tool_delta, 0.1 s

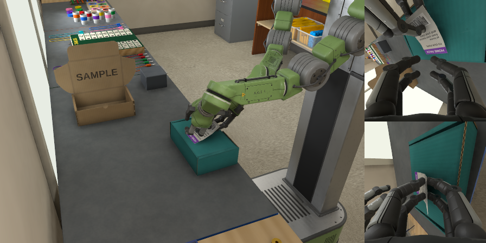R 101 665 1005, -72 68 -16, 63 73 27, 0, tips 18 -6 146, 18 8 146, -18 7 147, -18 -6 145. L 37 625 946, -26 76 59, -2 60 -80, 20, tips 18 18 147, 18 -18 147, -18 -18 146, -18 19 146. Base. Camera 1534, 0 55 84, 100 0 0

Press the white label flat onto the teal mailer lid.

R500500500t500503499i500496498m500496499r500503499 L500500500500500500501t500500500i500499500m500501500r500500500 B500500500
